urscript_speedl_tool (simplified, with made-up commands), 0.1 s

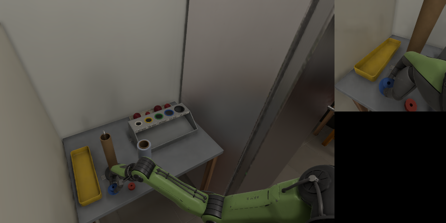R -208 744 393, -34 91 -26, -60 1 80, 13, tips 14 27 124, 15 65 125, 6 45 63, -10 43 56. Base. Camera 813, 1 64 77, 100 -2 0

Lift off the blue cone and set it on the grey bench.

speedl(in_tool([-0.021, 0.000, 0.064, 0.00, 0.00, 0.00]), a=5)
rq_move(255)
set_thumb([0.000, 0.000, 0.000])
set_index([0.000, 0.000, 0.000])
set_middle([0.000, 0.000, 0.000])
set_ring([0.000, 0.000, 0.000])
set_base([0.000, 0.000, 0.00])
